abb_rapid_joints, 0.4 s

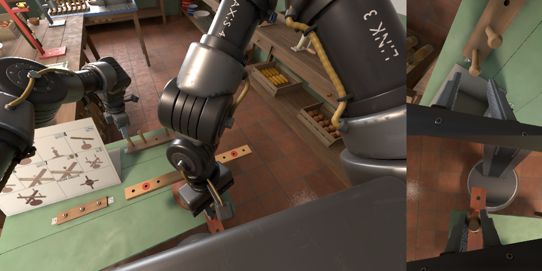R joints 126 -7 -118 141 -34 19 28, 209 -75 267, -32 -13 -94, -38 92 0, 20. L joints 94 -2 -137 46 -66 32 -106, 647 186 138, -7 16 -98, -93 -38 0, 41. Torso joints 816. Base. Camera 121 -21 704, 58 -17 -80, -28 -96 0
T_ROB_R: MoveAbsJ [125.7,-6.5,-117.8,141.1,-34.0,18.9,28.2], vmax, fine, tool0;
T_ROB_R: g_MoveTo 19.7;
T_ROB_L: MoveAbsJ [93.6,-2.3,-137.2,45.9,-66.0,31.5,-106.1], vmax, fine, tool0;
T_ROB_L: g_MoveTo 41.4;
Set_torso [815.9];
Set_base [0.0,0.0,0.0];

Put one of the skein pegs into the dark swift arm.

T_ROB_R: MoveAbsJ [124.5,-7.5,-119.5,140.6,-33.6,17.3,27.3], vmax, fine, tool0;
T_ROB_R: g_MoveTo 11.5;
